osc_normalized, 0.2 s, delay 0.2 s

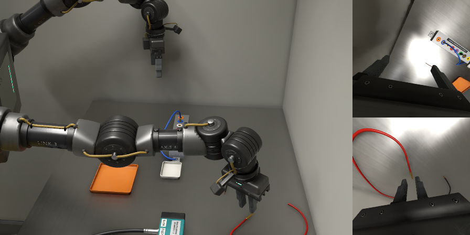R 756 -429 852, 20 15 -97, -60 80 0, 22. L 615 208 986, 0 0 -100, 0 -100 0, 110. Base. Camera 405 -1258 1598, 17 86 -48, 98 -19 0

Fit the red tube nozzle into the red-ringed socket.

[0.002, -0.002, -0.004, 0.000, 0.000, 0.000, 0.60, -0.001, -0.001, -0.005, 0.000, 0.000, 0.000, -1.00, 0.000, 0.000, 0.000]
